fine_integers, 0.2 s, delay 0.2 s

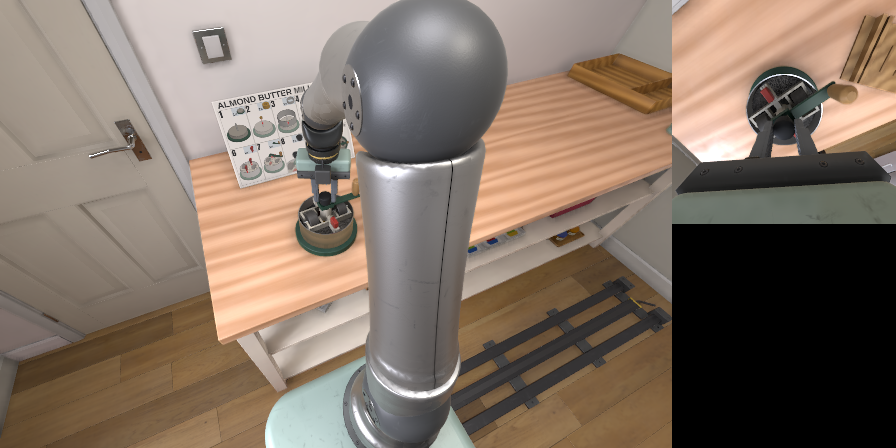R 467 -53 133, 0 0 -100, -42 -91 0, 29. Camera 3 119 628, 58 -25 -77, -40 -92 0
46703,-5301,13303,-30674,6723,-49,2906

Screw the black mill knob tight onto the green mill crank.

46607,-5264,13300,-24754,19339,-57,0
